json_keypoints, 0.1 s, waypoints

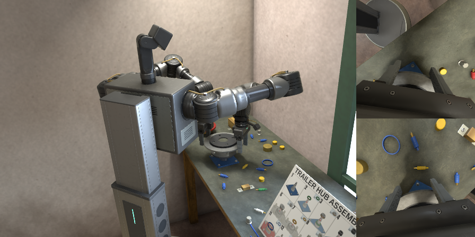R 370 -291 104, 0 -3 -100, -100 -3 0, 70. L 363 -80 103, 0 3 -100, 100 3 0, 70. Base. Camera -995 -839 971, 75 51 -43, 52 -85 -9
{"right": {"points": [369.7, -287.0, 224.3, 415.2, -289.6, 104.5, 325.1, -292.1, 104.3]}, "left": {"points": [363.6, -83.9, 222.6, 408.2, -78.6, 102.6, 318.4, -81.6, 102.7]}, "base": [0.0, 0.0, 0.000]}

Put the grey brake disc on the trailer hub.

{"right": {"points": [368.0, -278.4, 227.8, 413.1, -277.1, 107.9, 323.3, -280.4, 107.7]}, "left": {"points": [361.9, -91.2, 228.1, 406.7, -89.6, 108.2, 317.3, -93.1, 108.1]}, "base": [0.7, 0.0, 0.000]}
